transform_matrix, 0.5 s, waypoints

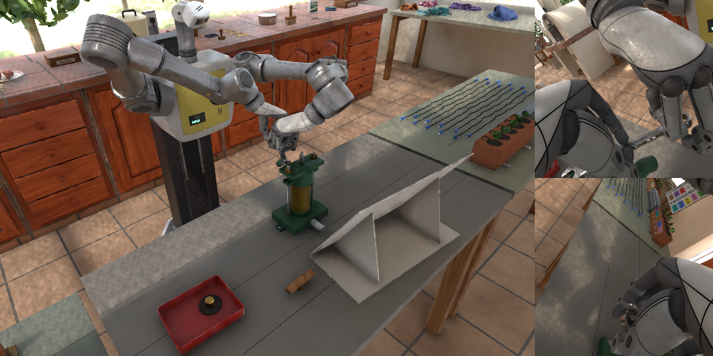R 510 20 202, 16 -5 -99, 30 95 0, 17, tips 16 34 134, 25 68 135, 7 68 135, -11 43 71. L 575 -17 216, -24 -3 -97, 53 83 -16, 0, tips 18 -39 122, 19 -62 124, 7 -49 68, -11 -46 61. Base. Camera 1269 -652 765, -63 53 -57, 65 76 -3
right matrix: -0.941 0.299 0.162 0.510 0.294 0.954 -0.055 0.020 -0.171 -0.004 -0.985 0.202; gripper: 0.017; thumb: 0.016 0.034 0.134; index: 0.025 0.068 0.135; middle: 0.007 0.068 0.135; ring: -0.011 0.043 0.071
left matrix: -0.813 0.529 -0.244 0.575 0.552 0.833 -0.030 -0.017 0.187 -0.160 -0.969 0.216; gripper: 0.000; thumb: 0.018 -0.039 0.122; index: 0.019 -0.062 0.124; middle: 0.007 -0.049 0.068; ring: -0.011 -0.046 0.061
base: 0.000 0.000 0.000

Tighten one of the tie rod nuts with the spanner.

right matrix: -0.942 0.291 0.168 0.496 0.287 0.957 -0.050 0.026 -0.175 0.002 -0.985 0.203; gripper: 0.018
left matrix: -0.826 0.508 -0.242 0.560 0.531 0.846 -0.036 -0.015 0.187 -0.159 -0.969 0.217; thumb: 0.018 -0.045 0.120; index: 0.020 -0.055 0.121
